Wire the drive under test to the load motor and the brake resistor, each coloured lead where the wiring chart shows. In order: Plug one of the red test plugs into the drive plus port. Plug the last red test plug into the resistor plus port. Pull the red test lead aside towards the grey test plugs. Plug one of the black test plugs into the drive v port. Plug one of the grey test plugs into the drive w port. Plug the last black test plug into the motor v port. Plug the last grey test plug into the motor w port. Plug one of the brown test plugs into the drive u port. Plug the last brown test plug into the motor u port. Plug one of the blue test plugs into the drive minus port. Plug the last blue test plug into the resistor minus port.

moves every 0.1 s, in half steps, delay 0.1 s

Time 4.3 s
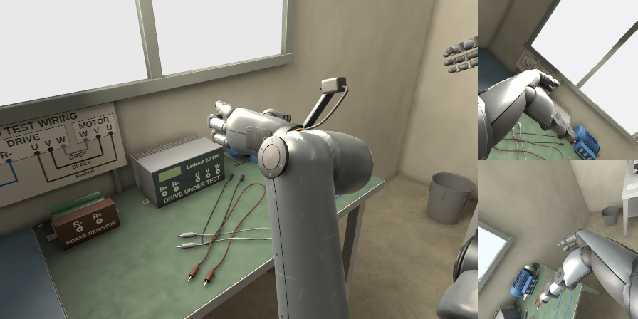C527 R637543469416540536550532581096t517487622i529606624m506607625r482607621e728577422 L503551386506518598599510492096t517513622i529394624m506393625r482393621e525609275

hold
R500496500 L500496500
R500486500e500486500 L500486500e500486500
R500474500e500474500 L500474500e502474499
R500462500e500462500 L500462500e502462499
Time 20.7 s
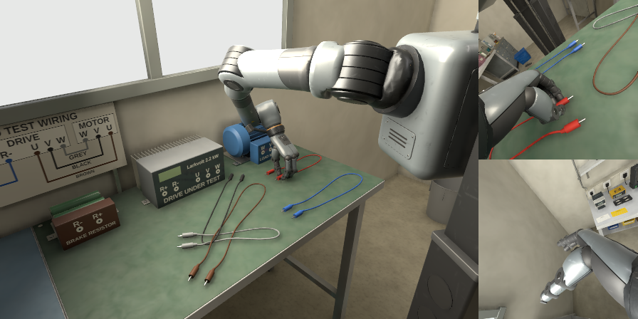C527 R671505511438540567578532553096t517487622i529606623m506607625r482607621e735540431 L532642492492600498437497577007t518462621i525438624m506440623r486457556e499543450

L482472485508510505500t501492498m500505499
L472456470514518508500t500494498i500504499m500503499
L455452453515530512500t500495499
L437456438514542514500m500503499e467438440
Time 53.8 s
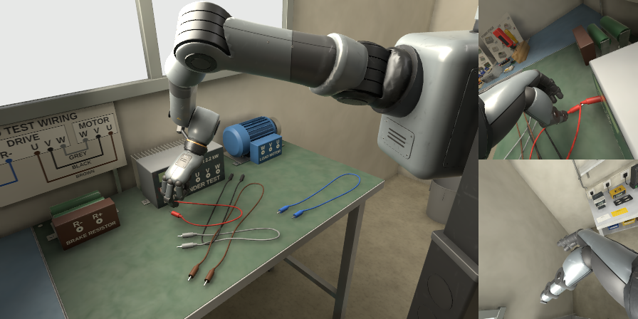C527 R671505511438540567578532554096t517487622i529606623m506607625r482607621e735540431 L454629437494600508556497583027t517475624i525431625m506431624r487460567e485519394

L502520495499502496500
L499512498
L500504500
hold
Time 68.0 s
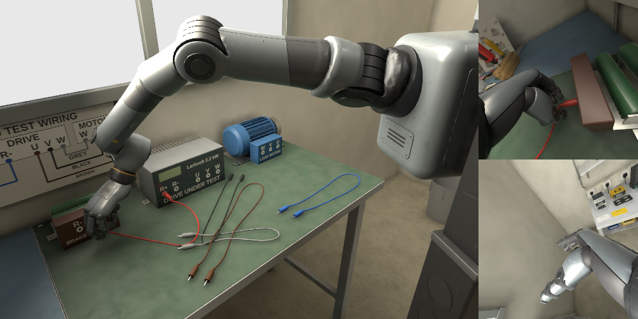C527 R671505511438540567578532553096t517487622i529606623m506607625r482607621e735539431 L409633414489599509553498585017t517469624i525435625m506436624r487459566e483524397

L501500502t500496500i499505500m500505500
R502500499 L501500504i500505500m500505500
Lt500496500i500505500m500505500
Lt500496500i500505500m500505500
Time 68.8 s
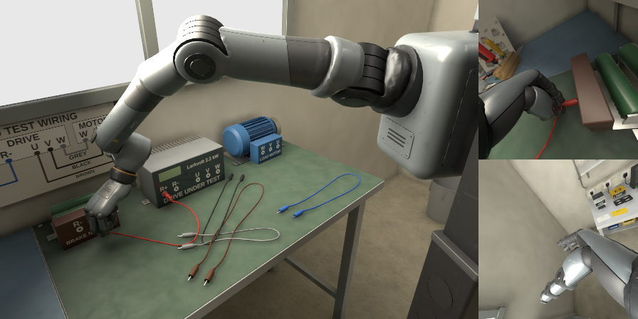C527 R671505511438540567578532554096t517487622i529606623m506607625r482607621e735539431 L410633414489599508553499585001t517462624i524444625m506447625r487459566e483524398

L492498514t504468484i499518492m500515491r500500497
L488498519t505467483i498520491m500515491
L485500524r500500497
R499500503 L485500529504502499500r500500497
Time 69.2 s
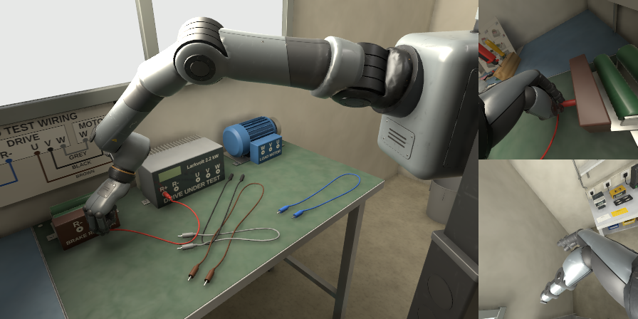C527 R671505511438540567578532554096t517487622i529606623m506607625r482607621e735539432 L408633414489599507552499585000t514458623i524444625m506448624r487459564e483526399

L484500531509502495500
R497502503 L484502533513502489500r500500497
R496502506 L484502533517502488500
L485502535514502493500
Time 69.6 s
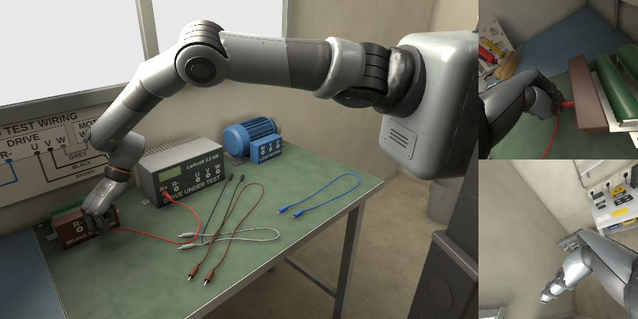C527 R672504510437539567578532554096t517487622i529606623m506607625r482607621e735540432 L408633415496599511551493586000t514457622i524443626m506448624r487459560e482527399

R495502508 L486502537r500499498
L488502538501504508500
L488502538495504515500
L488502538495504515500r500499499
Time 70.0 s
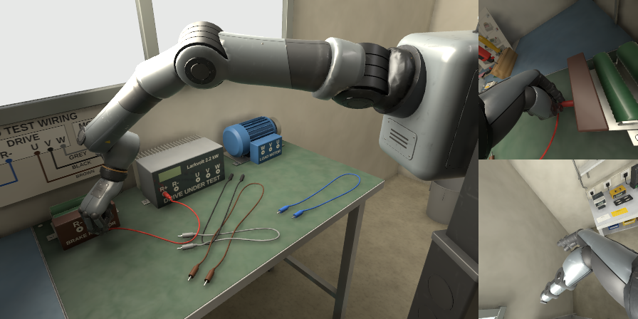C527 R672504510437539567578532554096t517487622i529606623m506607625r482607621e735540432 L408632415494599509551495586000t514457622i524443626m506448624r487458558e482527400

L488502538498504511500
L486502537
hold
hold
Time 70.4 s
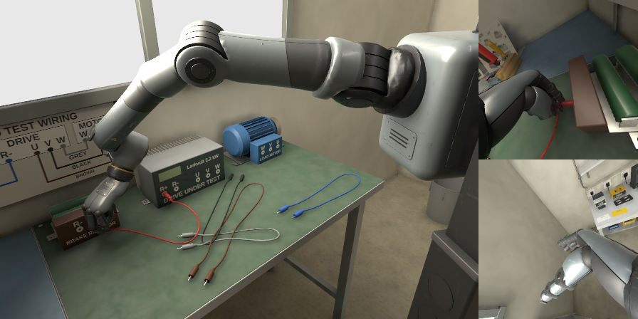C527 R672504510437539567578532554096t517487622i529606623m506607625r482607621e735540432 L408632415490599506551500586000t513457622i524443626m506448624r486458557e482527401

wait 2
L487502535
L489502534
L491502533
hold
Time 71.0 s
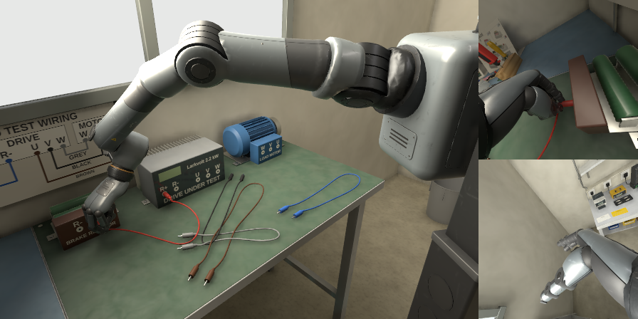C527 R672504510437539567578532554096t517487622i529606623m506607625r482607621e735540432 L408632415490599506551500586000t514457622i524443626m506448623r486458557e482527400

hold
hold
L491502535
L492502531
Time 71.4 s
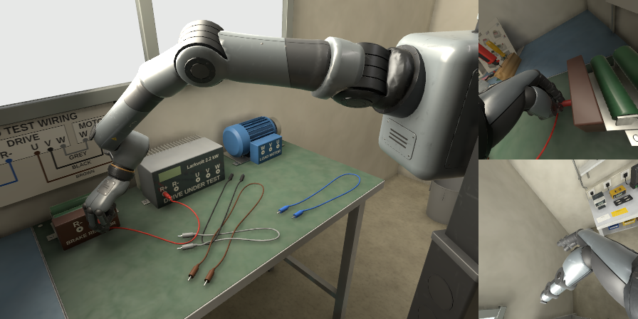C527 R672505510437540567578532554096t517487622i529606623m506607625r482607621e735540432 L408632416490599506552500586000t514457622i524442626m506449623r486458557e482526401

hold
hold
hold
hold
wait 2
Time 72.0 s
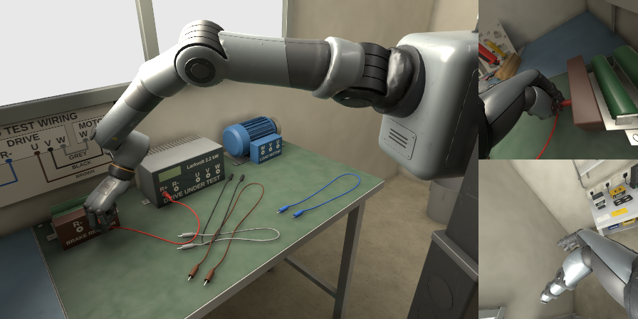C527 R672504510437539567578532554096t517487622i529606623m506607625r482607621e735540432 L408632416490599506551500586000t514456622i524442626m506449623r486458557e482527401

L494502525
L497502520t507472485i498521491m500513493
L502502512t505481491i499514494m500507496r500501502
R496502506 L506502504t503501499i500500498m500494500r500502506
L507502502503502501500t503515501i501491499m500486501r500502507
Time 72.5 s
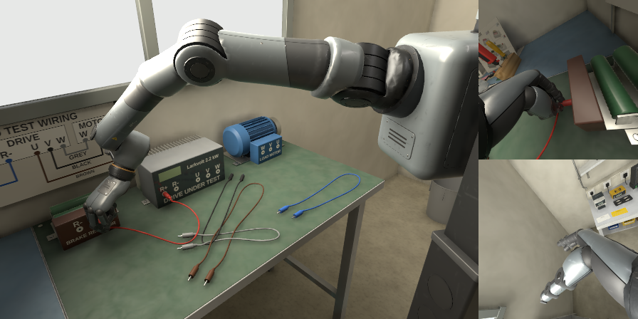C527 R672505510438540567578532554096t517487622i529606623m506607625r482607621e735540431 L409632416489599508552499585000t515456622i524441626m506449623r487458558e483525399

R499500504 L506500500t502518502m500484502r500502507
R499500503 L505500496t501517502i501494499m500486502r500500505
R496500501 L501498491t500507501
L500494489500498500500t500501500i500500499m500499500
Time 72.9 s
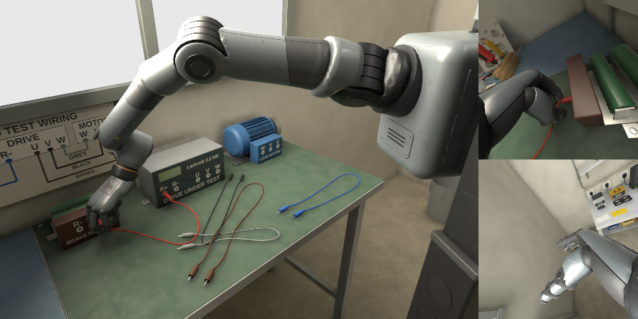C527 R672505511438540568578532553096t517487622i529606623m506607625r482607621e735539431 L410633417489599509553499585025t517473624i525432625m506432625r487460566e483524398

L503486490i500501500m500503500
R498500501 L511478490500500500500
R501500502 L521470488499504503500t500502500i500499501m500499500
R502500499 L542468491500508511500m500498500
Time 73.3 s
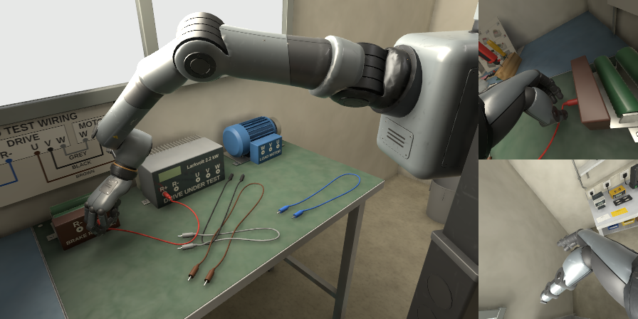C527 R671505511438540567578532553096t517487622i529606623m506607625r482607621e735539431 L411629414488599508553499585024t517473624i525433624m506433625r487460567e484521393

R503500497 L563472496500514517500i500499500
R503500497 L589480510499520520500e527470435
R504500499 L608490527499526520500e523480447
R503500501 L618498542499532515500e517486466
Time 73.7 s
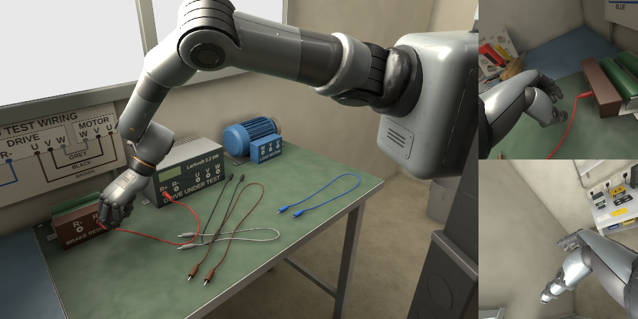C527 R671505511438540567578532554096t517487622i529606623m506607625r482607621e735539431 L429623415476596511564508576027t517475624i525432625m506431625r487460567e489515380

L621506552501534508500e510490486
L618516555502536499500e503498497
L610522556502534495500e496504506
L593526551505530492500
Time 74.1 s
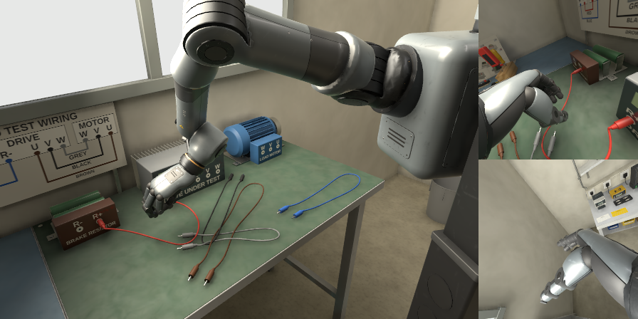C527 R671505511438540567578532554096t517487622i529606623m506607625r482607621e735540431 L454626427477596518581509558028t517475624i525432625m506431625r487460567e490514378

L573530544507524489500
L549528529505516490500
L529520515502510493500
L513510506
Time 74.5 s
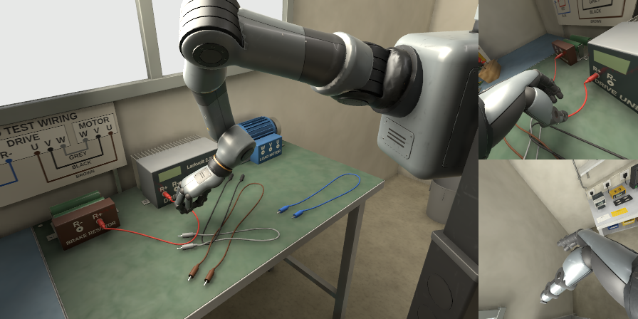C527 R671505511438540567578532553096t517487622i529606623m506607625r482607621e735540431 L465631433485596524588502547028t517475624i525432625m506431625r487460567e488515382

hold
hold
hold
hold
L498504501
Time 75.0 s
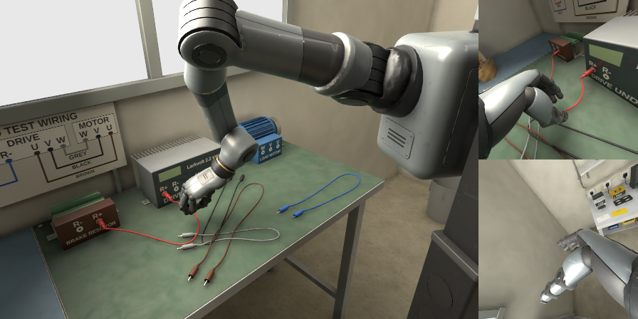C527 R671505511438540567578532554096t517487622i529606623m506607625r482607621e735540431 L466632434486596524589501546028t517475624i525432625m506431625r487460567e488515383

L497512503
L496522506499498498500
L494530506499496496500
L494532506497496497500
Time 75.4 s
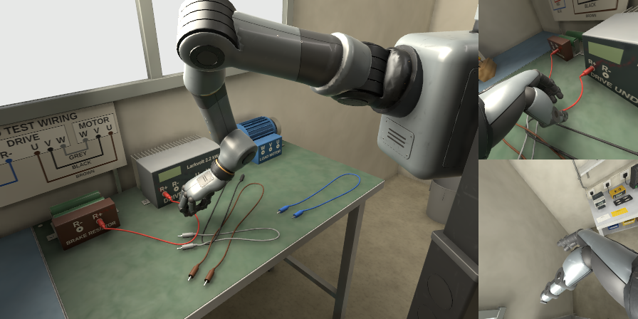C527 R671505511438540567578532554096t517487622i529606623m506607625r482607621e735540431 L466635434487596523588500547028t517475624i525432625m506431625r487460567e486518387

L494532506
L496524506499498498500
L499516503499498498500t500496500i500502500m500503500
Lt500494500i500505500m500505500
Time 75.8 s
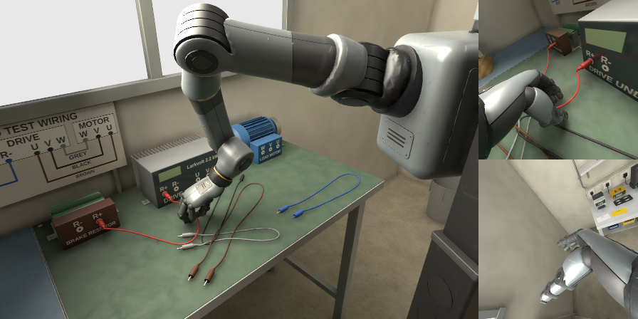C527 R671505511438540567578532554096t517487622i529606623m506607625r482607621e735540431 L464641436488597522587500549026t517475624i525432625m506432624r487460567e484520393

L502504499
Lt500495500i500505500m500505500
Lt500496500i500505500m500505500
Lt500496500i500505500
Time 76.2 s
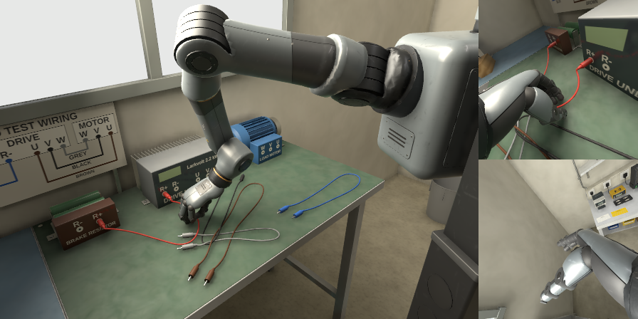C527 R671505511438540567578532554096t517487622i529606623m506607625r482607621e735540431 L464641436488597521587500549015t517469624i525437625m506437624r487460567e484520393

Lt500496500i500505500m500504501
Lt500495500i500505500m500504501
Lt500495500i500505500m500504501
Lt500495500i499505500m500505500
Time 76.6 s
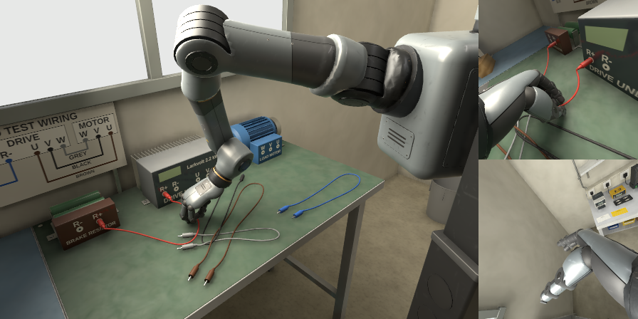C527 R671505511438540567578532554096t517487622i529606623m506607625r482607621e735540431 L464641436488597521587500549003t517463624i524444625m506443624r487460567e484520393

L500502500t500495500i499506500m500505500
L500494500500502500500t500494499i499507499m500505500
L498482501500504500500t500492499i499507498m500505500
L496464499500508500500t500496499i500504499m500506500
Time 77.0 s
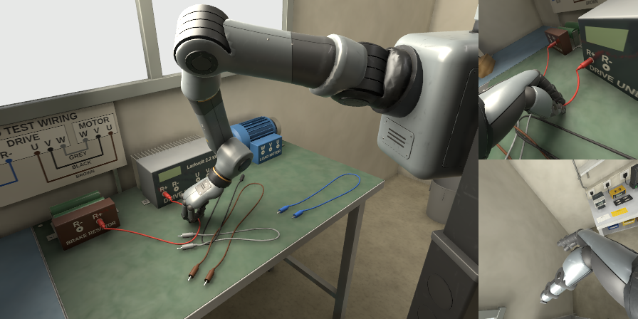C527 R671505511438540567578532554096t517487622i529606623m506607625r482607621e735540431 L464640436488597521588500548000t517463625i524447626m506446625r487460567e485519391

L492450495499510503500t500494498m500502499
L484448491499518503500t501486495i499508497m500505497r500500498
L472456487496528501500t502478492i499511496m500508495r500500497
L457474482494538502500t503473490i499514495m500511494e530478442
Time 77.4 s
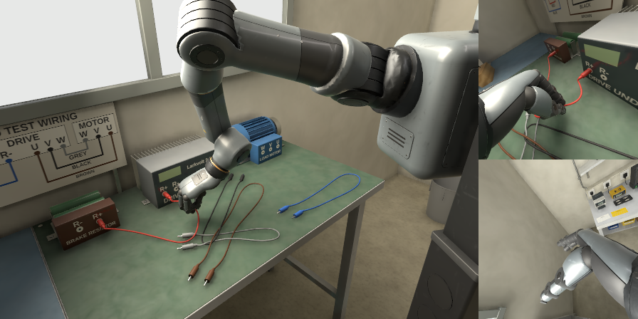C527 R671505511438540567578532553096t517487622i529606623m506607625r482607621e735540431 L461630435489597522592502538000t517462625i524449625m506448625r487460566e490513380

L447492477492546503500r500500497e525484457
L444508474492550503500r500500497e515488477
L445520473491552503500r500500497e505492496
L451530475492548503500t503475490r500500497e495502508
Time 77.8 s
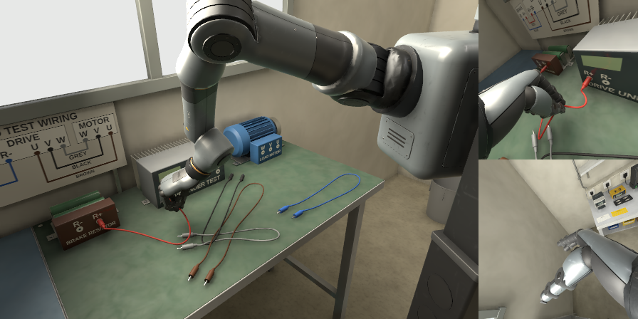C527 R671505511438540567578532554096t517487622i529606623m506607625r482607621e735540431 L451630429494598518600505505000t516460625i524449625m506450624r487459562e493511374

L456534480494544502500r500500497
L469528484494532502500
L479520489496522501500m500509495r500499498
L489510493498510501500t502484493i500506497m500502497r500500501
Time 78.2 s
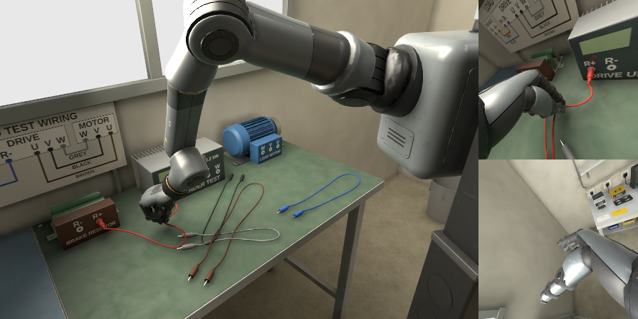C527 R671505511438540567578532554096t517487622i529606623m506607625r482607621e735540431 L442636425498599515597505476000t517460625i524449625m506450624r487459559e491513377

L497502499t501501498i501493500m500491499r500501505
Lt500513499i502484499m500483500r500500507
Lt500516500i502484500m500482501r500500506
Lt500516500i501486499
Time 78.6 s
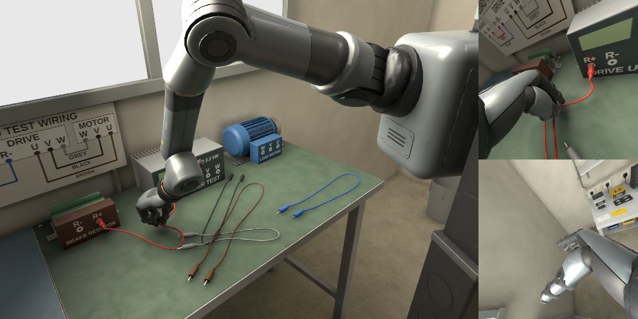C527 R671505511438540567578532554096t517487622i529606623m506607625r482607621e735540431 L442637425498599514596505473017t517469623i525436625m506435624r487459565e491513378

Lt500511500i500495500m500496501
hold
L500498500m500501500
L502490499i500501500
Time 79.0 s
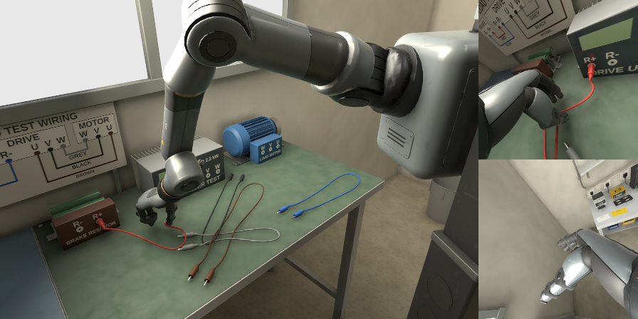C527 R671505511438540567578532554096t517487622i529606623m506607625r482607621e735540431 L442637425498599514596505474032t517479623i526431625m506431625r487460566e491513378

L504478501503500501500t499499500
L511460502t499498500
L519448506503500503500t500496500
L535448521506500504500t500496500
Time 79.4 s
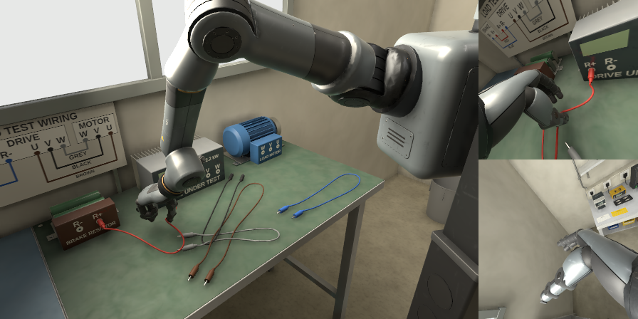C527 R671505511438540567578532553096t517487622i529606623m506607625r482607621e735539431 L443631425497599516596507474031t517479623i526431625m506431625r487460566e495509373

L553458540506498504500
L570472558506496504500
L580484567506496504500e497512492
L579496571506498504500e482524509
